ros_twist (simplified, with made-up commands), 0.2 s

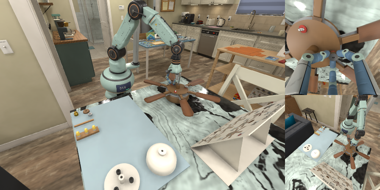R 423 256 104, 0 1 -100, -96 29 0, 21, tips 0 -16 146, 17 11 146, -16 10 146. Base. Camera 1032 -369 574, -71 42 -57, 51 86 0

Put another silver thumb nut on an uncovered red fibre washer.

twist: {linear: {x: -0.007, y: -0.002, z: -0.006}, angular: {x: -0.03, y: -0.28, z: -0.13}}
gripper: {position: 0.006}
thumb: {thumb_x: 0.000, thumb_y: 0.011, thumb_z: -0.002}
index: {index_x: -0.016, index_y: -0.012, index_z: -0.005}
middle: {middle_x: 0.018, middle_y: -0.011, middle_z: -0.010}
cmd_vel: {linear: {x: 0.000, y: 0.000}, angular: {z: 0.00}}
